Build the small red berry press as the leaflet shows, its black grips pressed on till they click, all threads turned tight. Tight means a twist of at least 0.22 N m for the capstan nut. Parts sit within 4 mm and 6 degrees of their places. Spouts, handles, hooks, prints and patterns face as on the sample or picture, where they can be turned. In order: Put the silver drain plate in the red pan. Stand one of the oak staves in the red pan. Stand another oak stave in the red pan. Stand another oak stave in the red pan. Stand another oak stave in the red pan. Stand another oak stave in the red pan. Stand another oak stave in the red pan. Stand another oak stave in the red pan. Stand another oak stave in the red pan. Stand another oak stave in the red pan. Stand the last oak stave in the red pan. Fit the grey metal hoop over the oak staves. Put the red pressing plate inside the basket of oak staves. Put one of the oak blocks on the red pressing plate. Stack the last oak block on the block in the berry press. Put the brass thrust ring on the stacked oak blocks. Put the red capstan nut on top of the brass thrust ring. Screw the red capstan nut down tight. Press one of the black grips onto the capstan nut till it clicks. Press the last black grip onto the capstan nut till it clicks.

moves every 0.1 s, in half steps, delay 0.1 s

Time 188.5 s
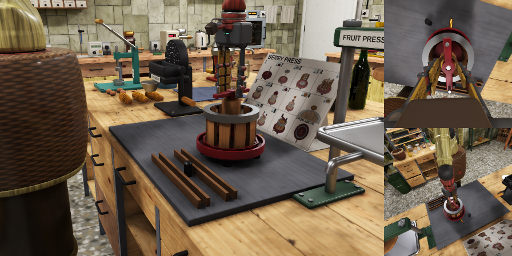C519 R529553487500600500567500426044e457406485

hold
R496496501500500500463
hold
hold
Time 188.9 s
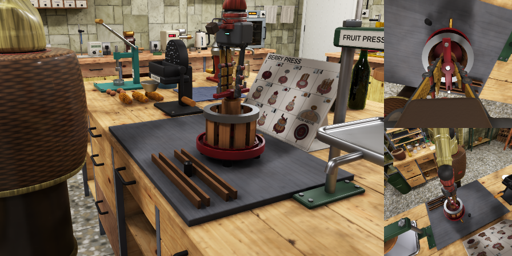C519 R529553487500600500567500426030e457406485

hold
hold
hold
hold
R496496503500540500500
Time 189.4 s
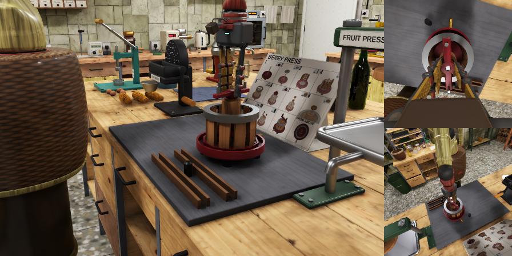C519 R529553487500600500567500426030e457406485

R496496503500582500500
R496496503500606500500
R496496501500606498500
R496496501500606498500
